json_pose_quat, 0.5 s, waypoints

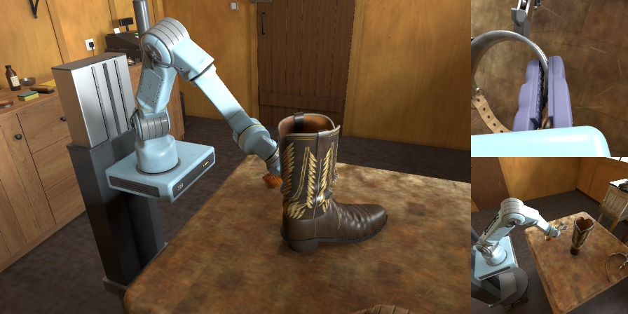R 611 -35 79, 64 32 -70, 45 -89 0, 6. Base. Camera 844 -894 605, -41 79 -46, 90 43 -5
{"arm": {"position": [0.611, -0.035, 0.079], "rotation": [0.090, -0.897, -0.215, -0.376], "gripper": 0.006}, "base": [0.000, 0.000, 0.000]}

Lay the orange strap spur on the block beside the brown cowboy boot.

{"arm": {"position": [0.716, 0.050, 0.074], "rotation": [0.091, -0.896, -0.215, -0.378], "gripper": 0.000}}
